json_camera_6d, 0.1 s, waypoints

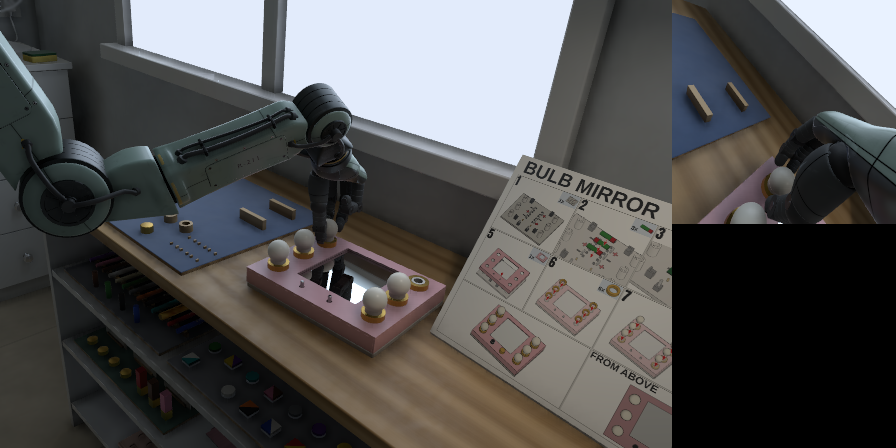R -15 5 988, -8 90 42, 35 -37 86, 40, tips 19 27 149, 31 85 150, 8 86 151, -13 49 80. Base. Camera 498, 9 -90 -43
{"arm": {"position": [-0.015, 0.005, 0.988], "rotation": [-0.934, -0.218, 0.285, 0.349, -0.370, 0.861], "gripper": 0.040, "thumb": [0.019, 0.027, 0.149], "index": [0.031, 0.085, 0.150], "middle": [0.008, 0.086, 0.151], "ring": [-0.013, 0.049, 0.080]}, "base": [0.000, 0.000, 0.000]}

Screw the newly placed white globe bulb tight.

{"arm": {"position": [-0.015, 0.004, 0.987], "rotation": [-0.956, 0.043, -0.290, -0.280, -0.430, 0.858], "gripper": 0.040, "thumb": [0.019, 0.026, 0.149], "index": [0.031, 0.085, 0.150], "middle": [0.008, 0.085, 0.150], "ring": [-0.013, 0.049, 0.080]}, "base": [0.000, 0.000, -0.001]}
